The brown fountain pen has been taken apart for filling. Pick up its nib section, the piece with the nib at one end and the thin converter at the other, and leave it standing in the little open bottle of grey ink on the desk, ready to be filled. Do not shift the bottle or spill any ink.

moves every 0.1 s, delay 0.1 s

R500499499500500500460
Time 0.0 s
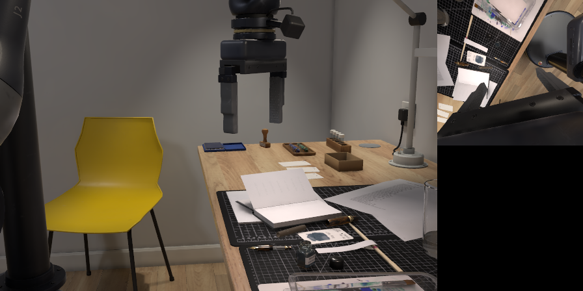C512 R511530431500600500437500423110e457448370

R499502499500498500460
R499507499500495500460
R500512499500491500460
R502516500500487500460
R503520501501484501460
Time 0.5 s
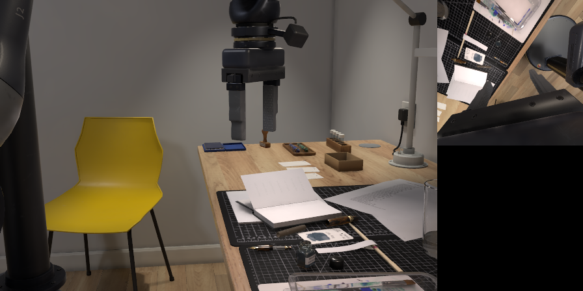C512 R512534431500600500445500417078e458449371

R505523502501483502460
R506523503502484504460
R507522505503485507463
R508521506503486509500
R510522506503487511500
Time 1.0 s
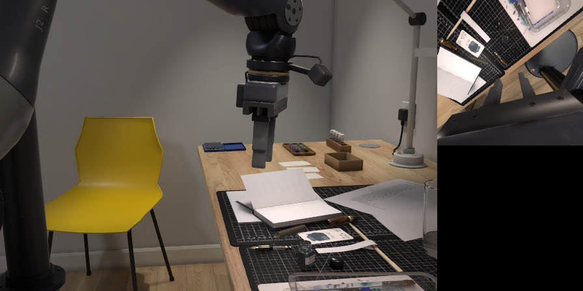C512 R515547433491600503472500404033e465453376

R510522506502487512500
R510522506502488512500
R510522508501489513500
R511523508501489514500
R511525508500490515500
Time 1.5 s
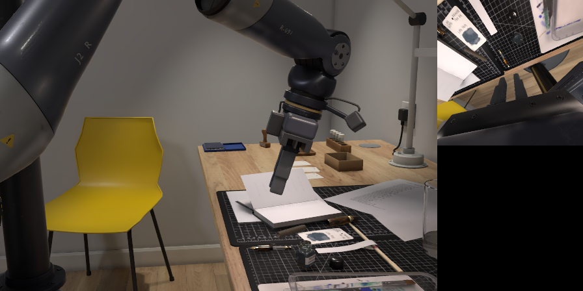C512 R521559438467595501496500400018e480466385

R509526507500491515500
R507525506500493514500
R505523504499495513500
R503520503499498511500
R500515502499500508500
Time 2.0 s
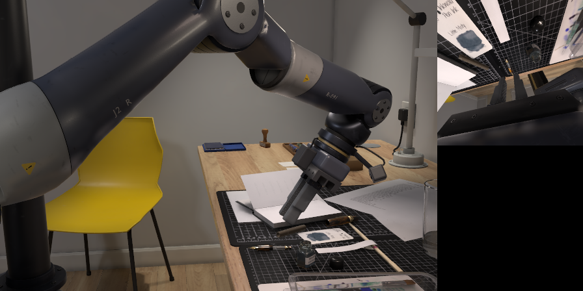C512 R525573441444582495510500400018e497490395

R499511500500500505500
R499507500
R499504499
hold
hold
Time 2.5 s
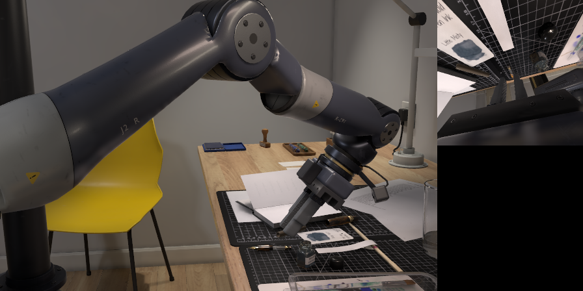C512 R525578441439579494510500400018e500498396

hold
hold
hold
R498499499
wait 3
R499499500500500500496
R498501499
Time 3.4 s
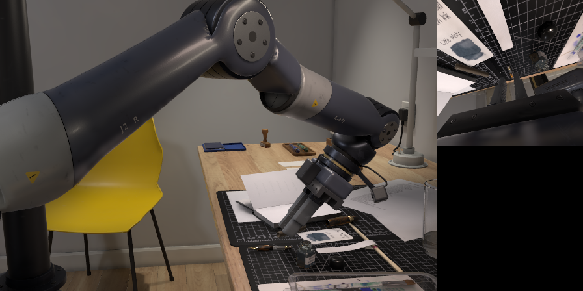C512 R525578441439579494510500400018e500497396

R497503498
R496503498
R496503498
R496504498
R496504498
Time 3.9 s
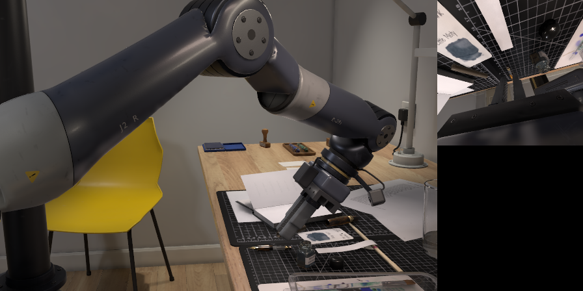C512 R524579441439579494509500400014e500497396

R496504499
R497503499
R498503499499500500500
R498503498
R498503499
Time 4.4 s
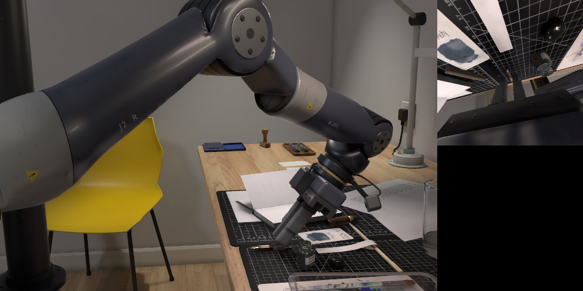C512 R522582441439579494509500400014e499497397

R499502499
R499502499
R499502499
R500502499
R500502499
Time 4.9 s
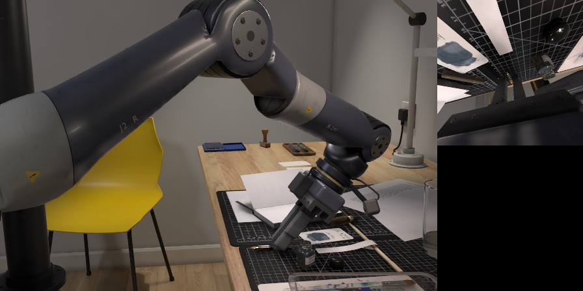C512 R522583440439579494509499400014e499497397

R500502500
R499502500
R499499499
hold
hold
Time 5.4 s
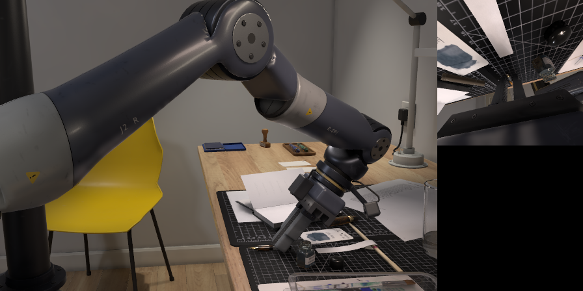C512 R522584440439579494509499400014e500498397

hold
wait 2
R500500500500500500496
hold
R499499499500500500497
hold
